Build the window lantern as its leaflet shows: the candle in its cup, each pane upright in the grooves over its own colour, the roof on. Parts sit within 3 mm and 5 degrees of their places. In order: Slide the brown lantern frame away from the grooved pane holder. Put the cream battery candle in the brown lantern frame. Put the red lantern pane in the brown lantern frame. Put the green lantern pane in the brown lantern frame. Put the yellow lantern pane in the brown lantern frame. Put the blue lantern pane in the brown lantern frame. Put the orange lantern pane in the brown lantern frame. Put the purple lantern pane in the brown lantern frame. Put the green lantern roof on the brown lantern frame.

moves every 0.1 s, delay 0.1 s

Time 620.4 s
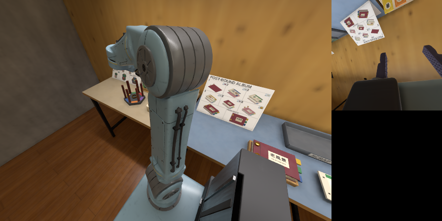C544 R489567393560558555434498575072e504517301

hold
B500500497
B500500488
B500500476
B500500464
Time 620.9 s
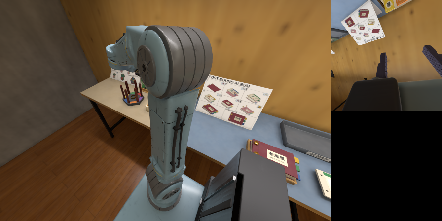C544 R489567393560558555434498575072e504517301

B500500453
B500500444
B500500435
B500500430
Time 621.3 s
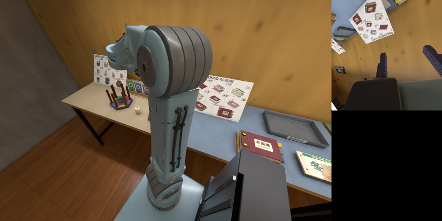C544 R489567393560558555434498575072e504517300

B500500425
B500500423
B500500423
B500500423
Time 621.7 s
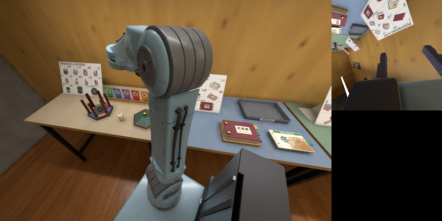C544 R489567393560558555434498575072e504517300

B500500428
B500500433
B500500440
B500500449
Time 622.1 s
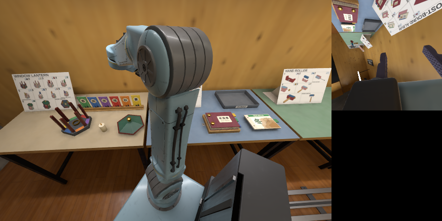C544 R489567393560558555434498575072e504517301

B500500458
B500500470
B500500482
hold
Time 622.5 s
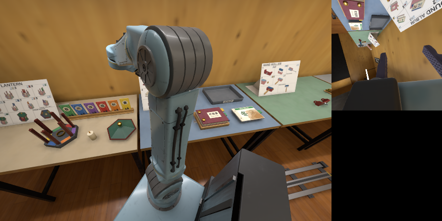C544 R489567393560558555434498575072e504517300

hold
R498501500500500500468 B500500500
R491505497500501503500
R482509495500502506500e500501508
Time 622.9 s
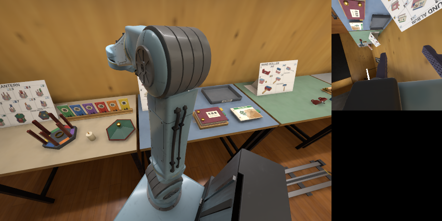C544 R488568393560558555434498575068e504517300

R476513493499502507500e510503519
R471517493499502508500e511505527
R467519492499503510500
R462520491498504511500
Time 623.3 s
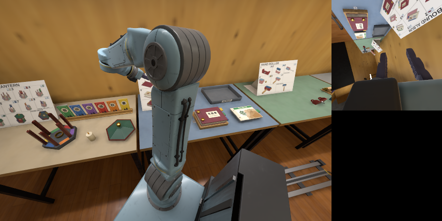C544 R477574390554565553437491577040e506519307

R457522489498505513500
R453525488498505514500
R451526486497506514500
R450526486497506514500
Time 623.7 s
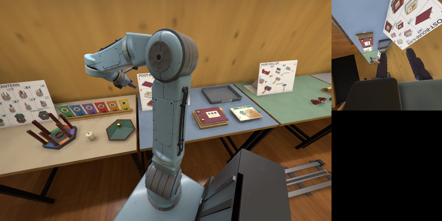C544 R458584385544576547445481582040e505522321

R449527487497506514500
R449527487496507514500
R449526487496507514500
R450526486496507513500
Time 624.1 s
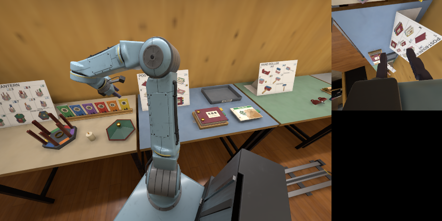C544 R436595379532586539458476588040e498530338

R450526486496507513500
R449526487495507513500
R450526486495507513500
R449526486494508513500
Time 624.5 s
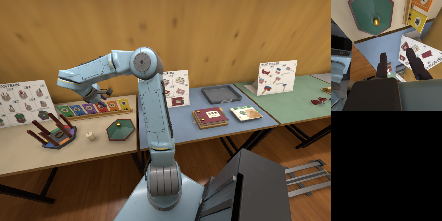C544 R414606373519594530473475593040e486540351

R449526486494508513500
R449526487494508513500
R450525486494508512500
R449525486493508512500e468535515
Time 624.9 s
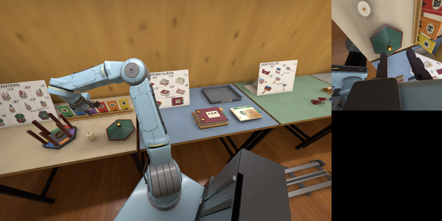C544 R392617366504598520489480597040e472552360

R450525487493508512500
R450524487493508512500
R450524487492507511500
R453523488492507510500
